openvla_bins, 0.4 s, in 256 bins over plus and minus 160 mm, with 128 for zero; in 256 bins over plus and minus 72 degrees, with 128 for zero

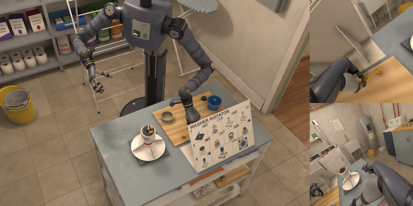R -285 -119 1689, 83 53 17, -30 69 -65, 96, tips 15 -12 123, 21 106 124, 4 106 125, -13 107 122, -28 104 102. L 213 143 1760, -2 68 73, -53 -62 57, 0, tips 15 -39 125, 16 -55 126, 7 -44 66, -9 -41 59, -21 -40 54. Base. Camera 1455, 2 -68 -73

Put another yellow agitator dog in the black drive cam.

128 128 128 128 128 128 255 128 128 128 128 128 128 128 128 128 128 128 128 128 128 128 61 112 78 128 106 105 0 128 128 128 128 128 128 128 128 128 128 128 128 128 127 127 128 128 128
